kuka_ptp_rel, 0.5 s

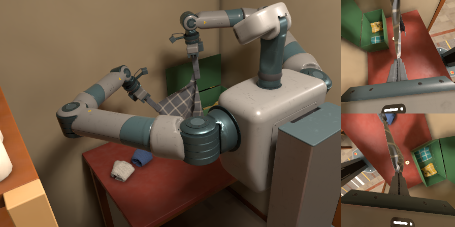R joints 111 30 -95 97 -73 100 17, 591 -158 417, -3 -11 -99, 77 -64 5, 2. L joints 87 35 -86 93 -71 64 -44, 647 45 296, -2 -59 -81, -99 9 -4, 2. Torso joints 795. Base. Camera -446 639 980, 74 -45 -50, -56 -83 -7

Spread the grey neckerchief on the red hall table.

R: PTP_REL {A1 -3.53, A2 -0.59, A3 -0.11, A4 -1.11, A5 -2.68, A6 0.60, A7 -16.03}
R: GRIP(2.8)
L: PTP_REL {A1 5.67, A2 -2.42, A3 -3.33, A4 1.70, A5 -2.57, A6 8.35, A7 3.40}
L: GRIP(5.1)
